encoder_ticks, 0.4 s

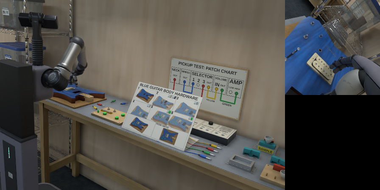R joints 143 -6 29 97 37 -31 -88, 448 127 101, 1 0 -100, 13 99 1, 60, tips 12 3 105, 20 76 106, 5 75 105, -8 35 51. Torso joints 774. Base. Camera -936 -1417 655, 80 52 -28, 56 -82 8
3674,1974,2381,3156,2474,1700,1051,60,12,3,105,20,76,106,5,75,105,-8,35,51,774,0,0,2048

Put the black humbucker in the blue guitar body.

3769,2131,2250,3327,2501,1770,1022,60,12,3,105,20,76,106,5,76,105,-8,34,55,774,0,0,2048
